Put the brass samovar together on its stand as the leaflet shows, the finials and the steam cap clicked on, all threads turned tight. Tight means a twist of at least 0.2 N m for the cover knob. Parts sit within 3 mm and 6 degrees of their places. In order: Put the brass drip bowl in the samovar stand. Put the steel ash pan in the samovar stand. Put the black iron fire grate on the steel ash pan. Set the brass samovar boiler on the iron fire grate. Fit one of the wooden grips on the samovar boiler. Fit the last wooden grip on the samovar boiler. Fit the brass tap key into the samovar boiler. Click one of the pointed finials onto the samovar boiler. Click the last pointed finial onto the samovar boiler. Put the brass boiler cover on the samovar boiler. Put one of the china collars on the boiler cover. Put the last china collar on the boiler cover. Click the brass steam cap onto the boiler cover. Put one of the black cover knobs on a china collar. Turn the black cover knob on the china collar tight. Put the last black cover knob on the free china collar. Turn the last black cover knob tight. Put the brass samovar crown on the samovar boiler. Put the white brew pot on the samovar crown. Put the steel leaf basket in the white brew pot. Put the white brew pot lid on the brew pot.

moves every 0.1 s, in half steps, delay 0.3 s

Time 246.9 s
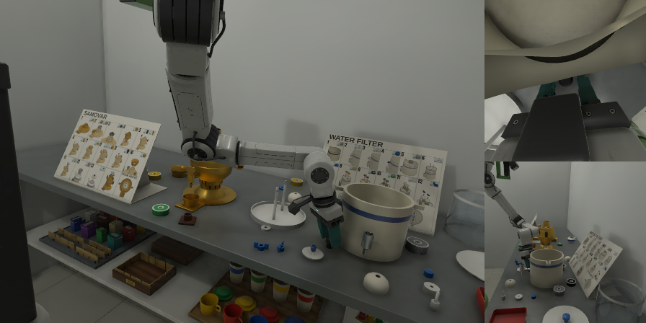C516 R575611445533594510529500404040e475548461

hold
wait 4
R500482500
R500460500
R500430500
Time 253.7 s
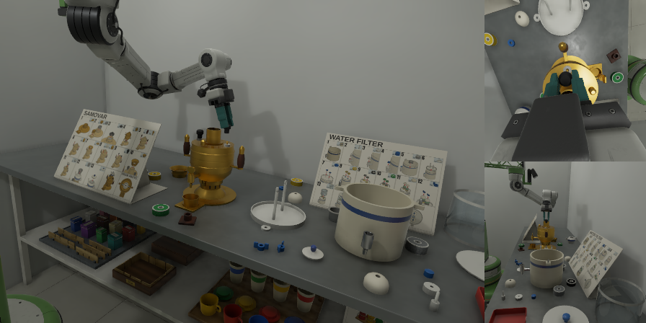C516 R492547518530594484453500412026e410519570

hold
hold
hold
R498500501
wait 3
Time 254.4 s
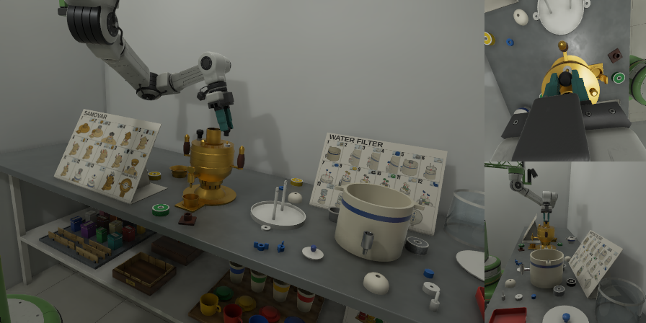C516 R492549518530594484453500412026e409520569

R505504494
R511510488
R509516489
R503516498
R500512500
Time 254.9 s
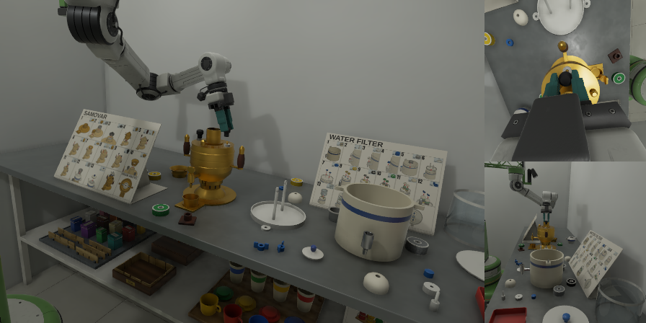C516 R493550516530594484453500412026e410521569

R500508500
R500508500499500498500
R500508500
R500506500
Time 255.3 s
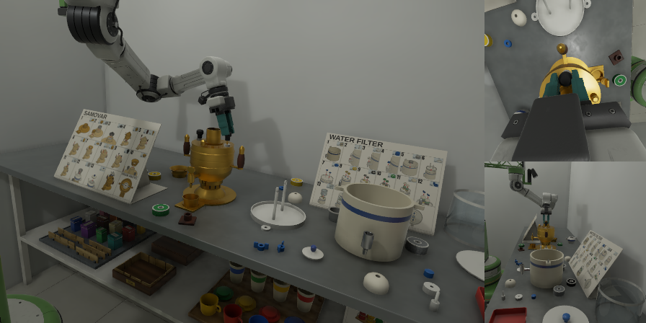C516 R494553516530594484453500412026e410522568

R500506500
R500508500
R500508500
hold
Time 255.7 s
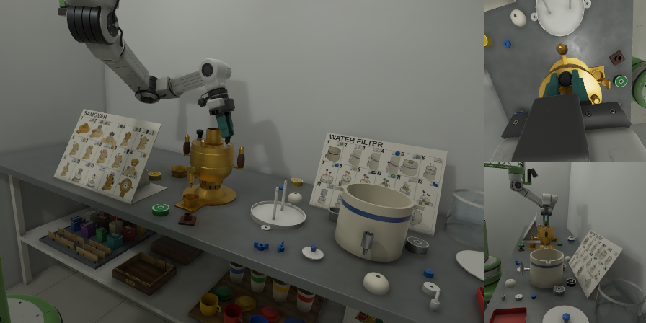C516 R494555516531594484453500412026e408524567

hold
R499504498501500502514
hold
hold
hold
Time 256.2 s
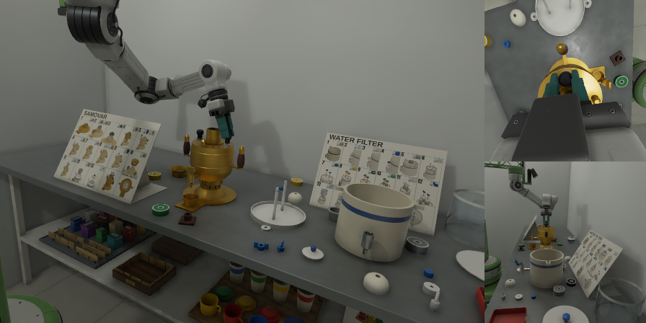C516 R494555516531594484453500412026e408524567

hold
hold
hold
hold
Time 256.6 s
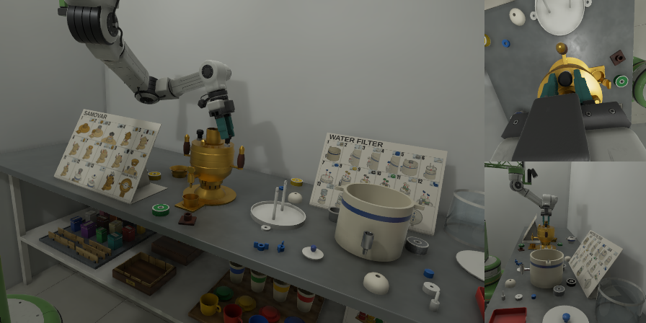C516 R494556516530594484453500412037e408524567

R500500500502500506500
R498502501509500516500
R498504501513500525500
R500502500515500529500
R500502500515500529500e572452502
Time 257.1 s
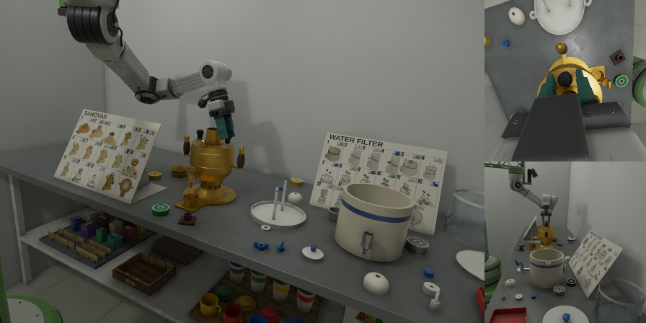C516 R494556516529594484453500412040e409524567

R498502501516500528500e570440503
R498500501513500523500e554448502
hold
hold
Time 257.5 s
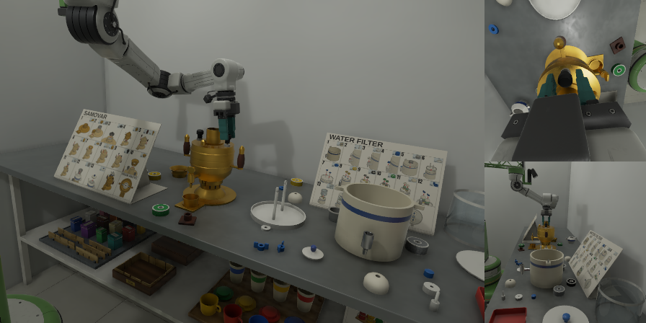C516 R493557516510599494453499412040e423516568

R498500501500500500500
R500500500500500500460
hold
hold
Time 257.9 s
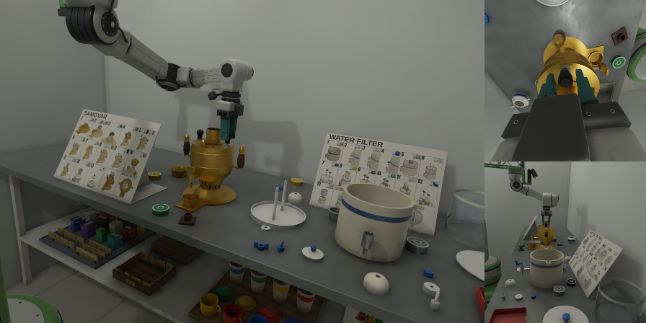C516 R493557517500600500453500412040e429509568

hold
hold
hold
hold
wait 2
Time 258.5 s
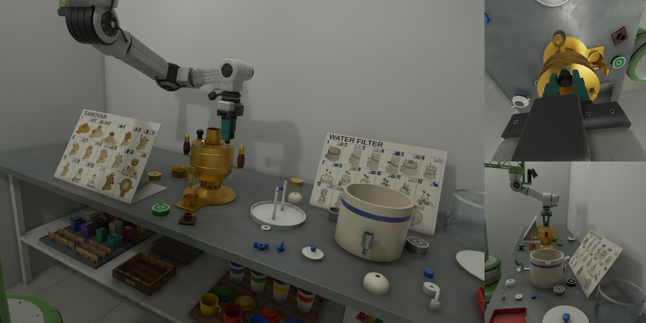C516 R493557517500600500453500412027e430509568

R499502498
R499504498
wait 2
R500504500500538500500
R500504500500576500500
R500504500502590499500
R500504500502592499500e504470509
R500504500500592500500
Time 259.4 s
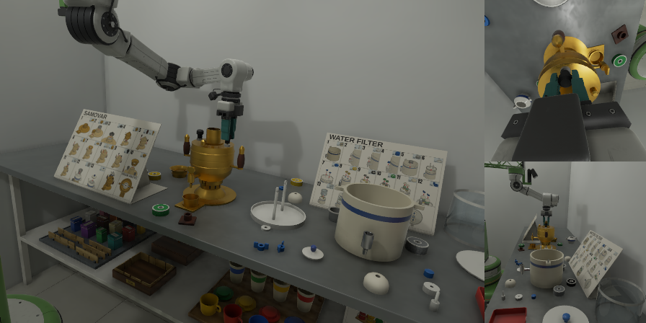C516 R493557517500600500445500417026e430508568

R500504500500592500500
R500504500500594500500
R500504500500594500500e505474507
R500504500500592500500
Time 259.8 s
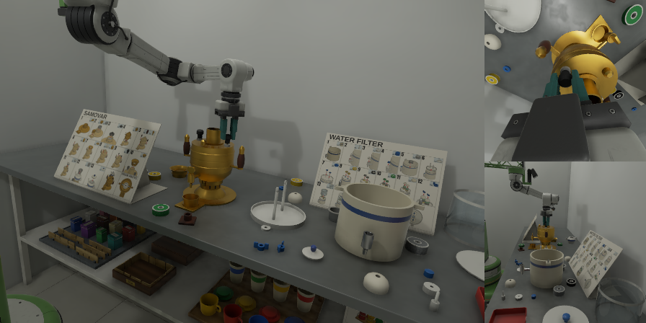C516 R493557516500600500405500469026e431503570

R500504500500594500500
R500504500500602500500
R500504500500610500500e505474504
R500502500500614500500
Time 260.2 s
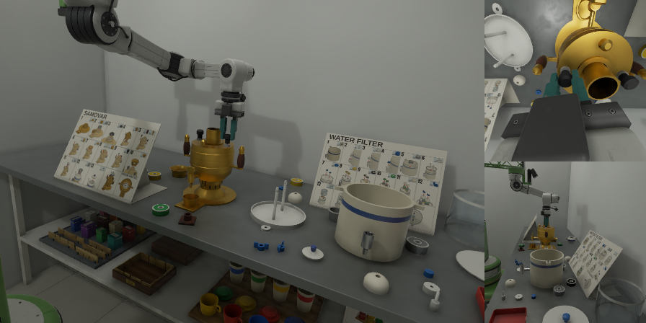C516 R493557516500600500406500535026e431498571

R500502500500616500500
R500500500500616500500
R500500500500606500500e507478500
R500500500500566500500
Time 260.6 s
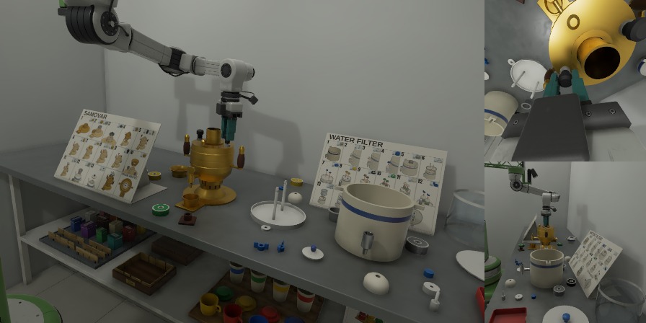C516 R493557517500600500468500595026e433492572

R500500500500526500500
hold
hold
R500500500500498500510
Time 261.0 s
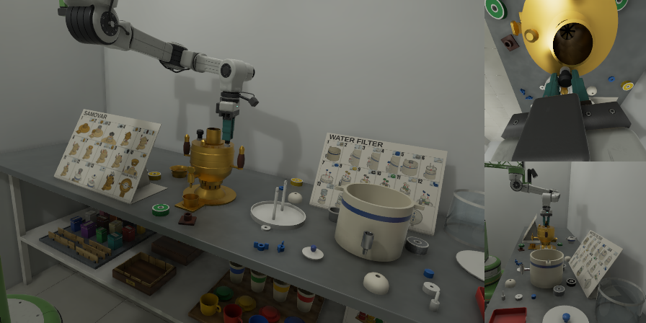C516 R493557517500600500527500596026e433489572

R500500500500498500506
hold
hold
hold
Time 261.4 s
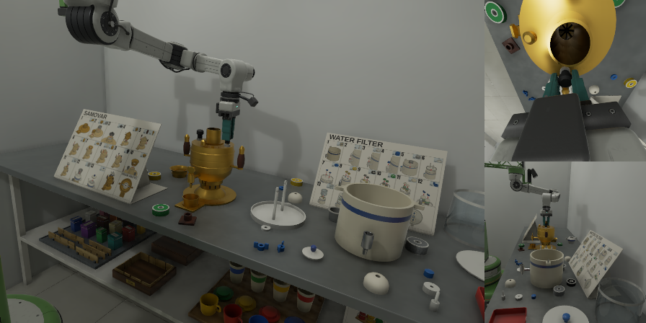C516 R493557517500600500529500596026e433489572

hold
R499500498500494500500
R499498498500456500500
R500498500500414500500e499512498
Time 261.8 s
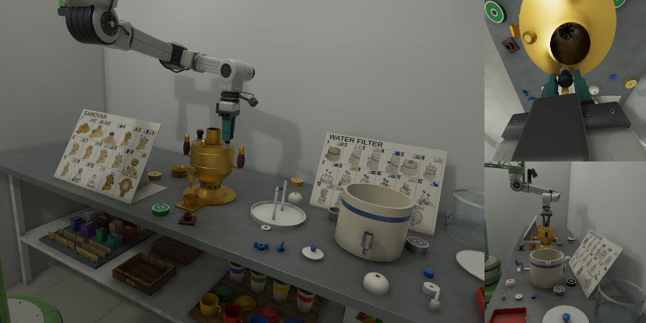C516 R493557517500600500528500596032e433489572

R500500500500392500500
R500500500500390500500
R500500500500390500500e494518499
R500500500500388500500
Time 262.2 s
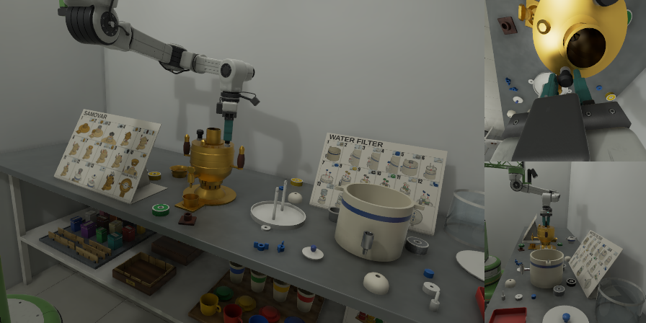C516 R493557517500600500487500599032e433490572

R500498500500388500500
R500500500500390500500
R500500500500390500500
R500500500501388502500e498522494
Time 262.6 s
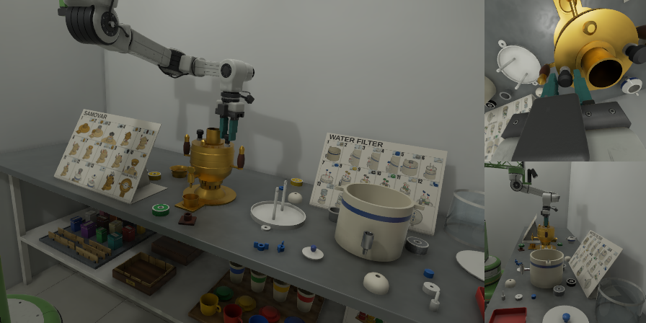C516 R493557517500600500418500558032e432495572

R500500500501388502500
R502500499502390499500
R499500498502390499500
R500498500500390500500e496528491
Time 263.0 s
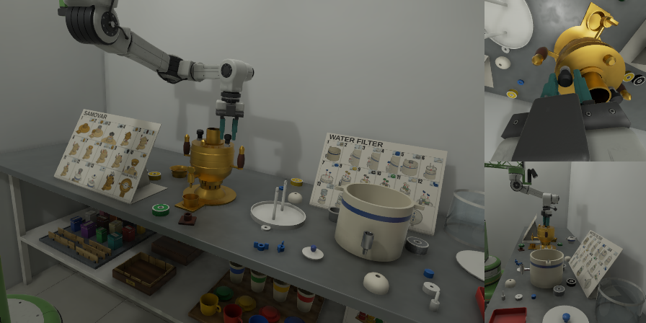C516 R493557517500600500402500480032e431501571

R500498500500390500500e498518494
R500500500500388500500e500500500
R499500498500388500500
R500500500500390500500e501496502
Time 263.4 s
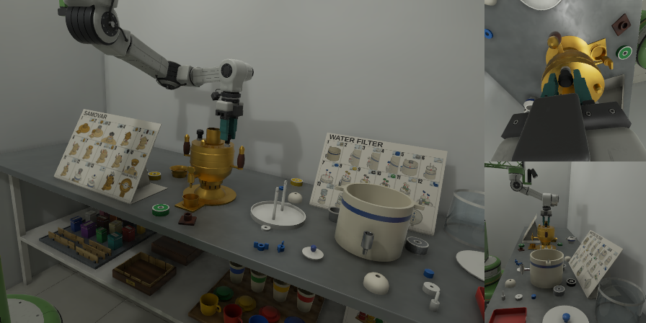C516 R493557517500600500447500415032e430507569

R500500500500390500500e501496502
R500498500500390500500e501494502
R499500498500388500500e500500500
R500500500500388500500
